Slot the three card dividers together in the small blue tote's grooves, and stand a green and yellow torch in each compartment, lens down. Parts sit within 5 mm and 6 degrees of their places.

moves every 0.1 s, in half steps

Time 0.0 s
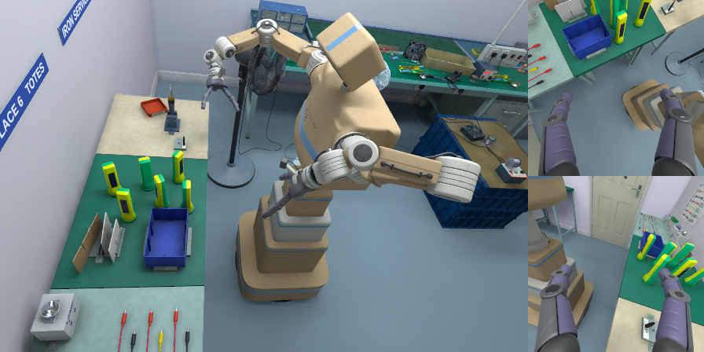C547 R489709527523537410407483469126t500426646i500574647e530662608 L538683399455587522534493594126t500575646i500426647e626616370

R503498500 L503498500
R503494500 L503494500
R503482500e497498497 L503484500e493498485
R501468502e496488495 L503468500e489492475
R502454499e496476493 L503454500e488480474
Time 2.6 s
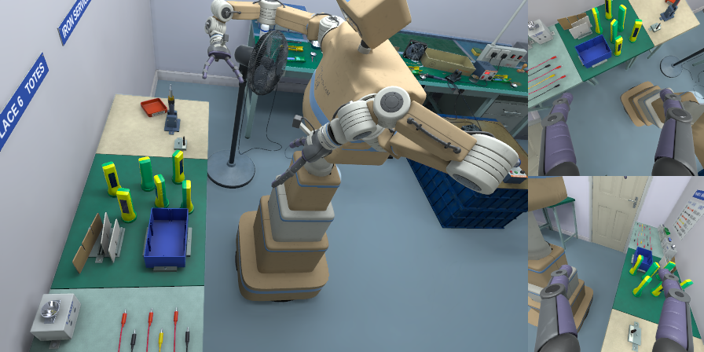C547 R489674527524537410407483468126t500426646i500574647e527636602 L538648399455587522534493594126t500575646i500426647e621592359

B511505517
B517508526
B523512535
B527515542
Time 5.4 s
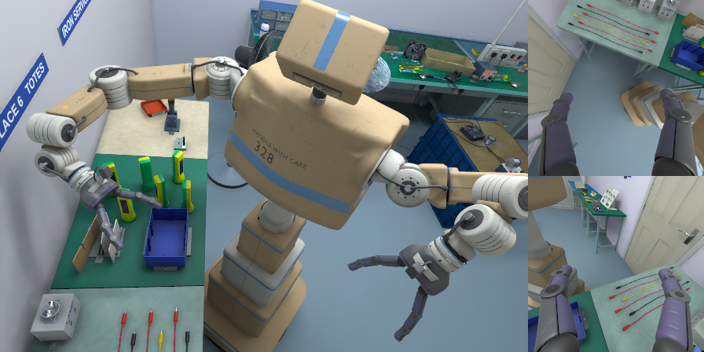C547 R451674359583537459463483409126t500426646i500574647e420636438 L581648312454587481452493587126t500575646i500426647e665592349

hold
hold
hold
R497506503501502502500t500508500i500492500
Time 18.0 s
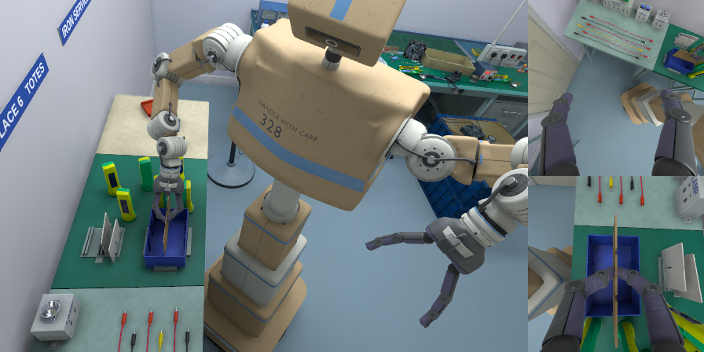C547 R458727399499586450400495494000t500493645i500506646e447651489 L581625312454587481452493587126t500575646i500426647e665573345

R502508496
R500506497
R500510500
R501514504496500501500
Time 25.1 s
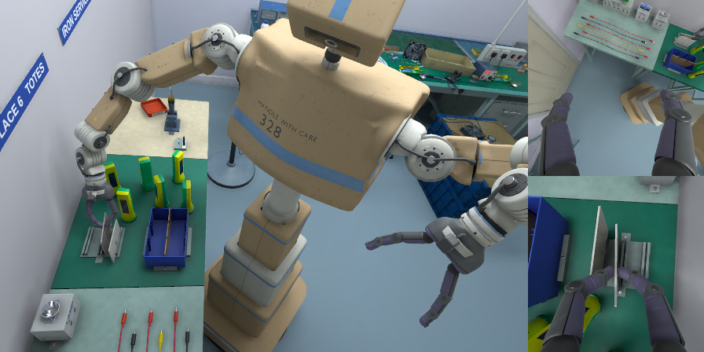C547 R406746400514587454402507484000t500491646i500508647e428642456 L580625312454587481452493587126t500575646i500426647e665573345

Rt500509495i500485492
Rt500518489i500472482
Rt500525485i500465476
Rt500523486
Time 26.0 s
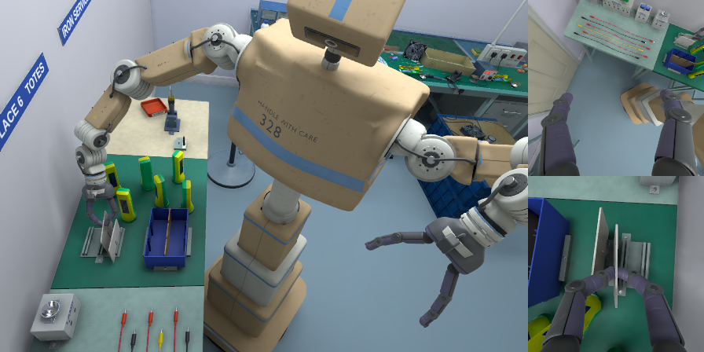C547 R406744400514588454402507484000t500494644i500506645e428642457 L580625312454587481452493587126t500575646i500426647e665573345

R501434502e476450537
R504416502
R506402500
R510400499500498500500
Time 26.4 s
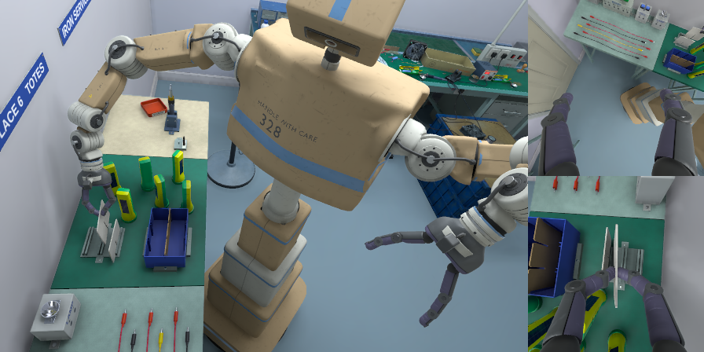C547 R407727400513588454401507484000t500494644i500506645e424630466 L580625312454587481452493587126t500575646i500426647e665573345

R519426497500488500500
R527460495498476501500
R534484494498466501500
R539494493498460501500
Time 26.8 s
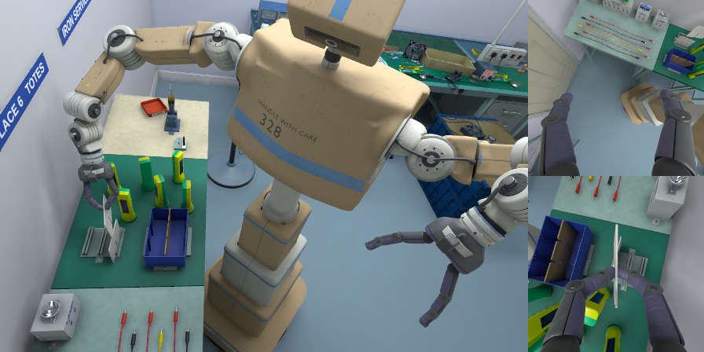C547 R413719399520588456406505467000t500494644i500506645e422625469 L580625312454587481452493587126t500575646i500426647e665573345

R543498492497460503500
R546500492497460503500
R549498492498460504500
R546498492498460504500
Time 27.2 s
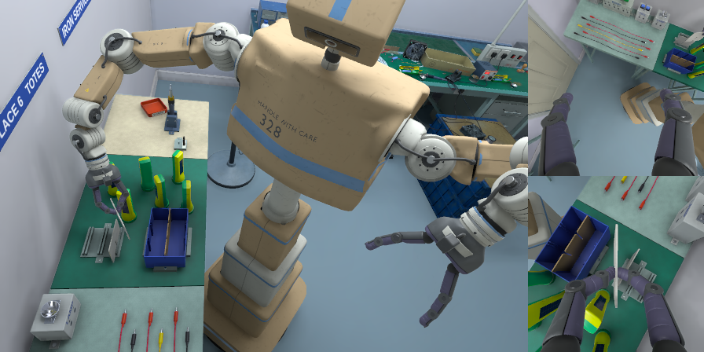C547 R421719397529588461417503445000t500494644i500506645e422625465 L580625312454587481452493587126t500575646i500426647e665573345

R547498491498458504500
R547500491500458503500e498498464
R549500492500460503500e497498463
R546498492497460503500
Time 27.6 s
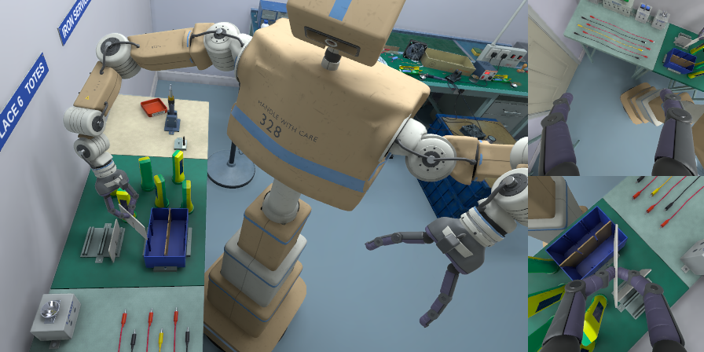C547 R432720395537588471439500421000t500494644i500506645e421625458 L580625312454587481452493587126t500575646i500426647e665573345

R547498493497460503500
R547498493498460504500
R546500492498460504500
R545500490498460504500
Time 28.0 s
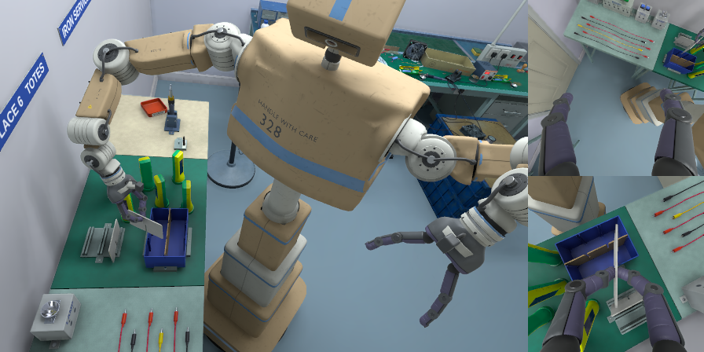C547 R440720393542589480461497408000t500494644i500506645e421626452 L580625312454587481452493587126t500575646i500426647e665573345

R537500494500462503500
R534500494500462503500
R542502493498462504500
R552506492498464504500
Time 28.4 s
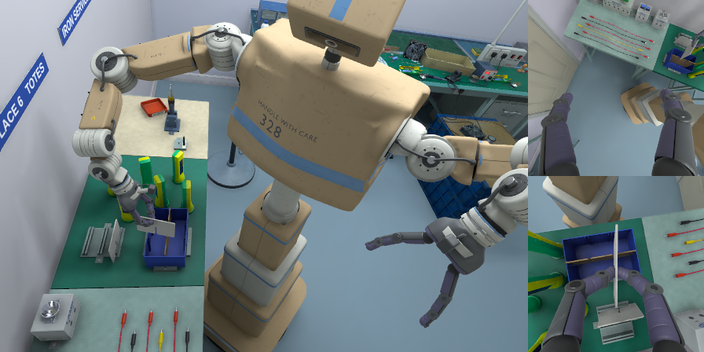C547 R449721392543590492491495400000t500494644i500506645e422627443 L580625312454587481452493587126t500575646i500426647e665573345

R549508492498468504500
R537506494498472501500
R521502497
R506500500500494500500
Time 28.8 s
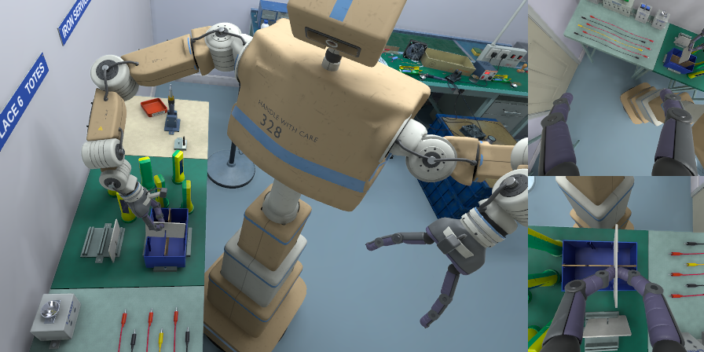C547 R455722390543590498507495400000t500494644i500506645e424628437 L581625312454587481452493587126t500575646i500426647e665573345

hold
hold
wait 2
R503500503
R503504503502502499500
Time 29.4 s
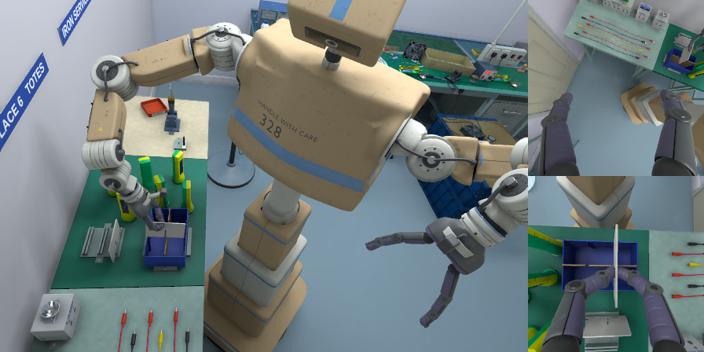C547 R455723390543590499507495400000t500494644i500506645e424628436 L581625312454587481452493587126t500575646i500426647e665573345

R503512503
R500518503502500499500
R500516503
R501514502
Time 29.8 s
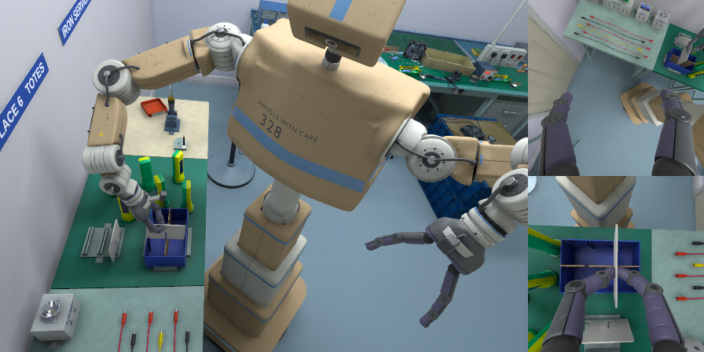C547 R455726391544590500507496400000t500494644i500506645e425630435 L581625312454587481452493587126t500575646i500426647e665573345

R504510502
R505508503
R505508503e502500493
R503512503
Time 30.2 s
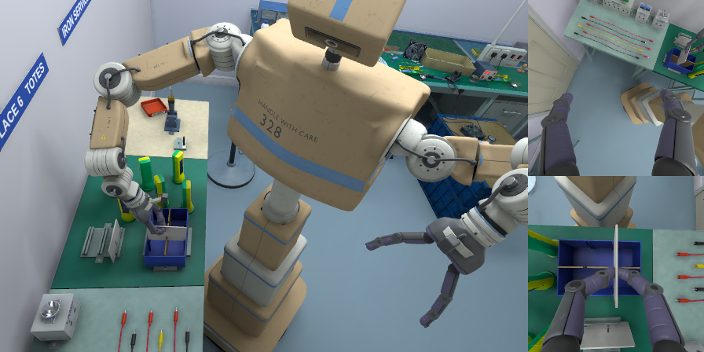C547 R456728391544590499507496400000t500494644i500506645e426631434 L581625312454587481452493587126t500575646i500426647e665573345

R497516503500500497500
R493520504501500492500
R494526502
R497532503
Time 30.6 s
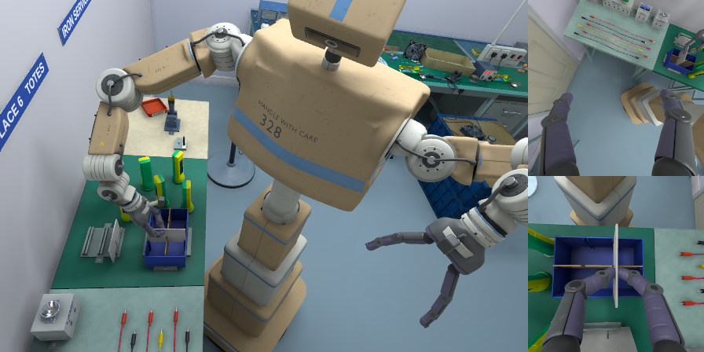C547 R455733390548588500507496400000t500494644i500506645e428633432 L581625312454587481452493587126t500575646i500426647e665573345

R501538502499500498500
R500542503
R500544503500500500500
R501542504
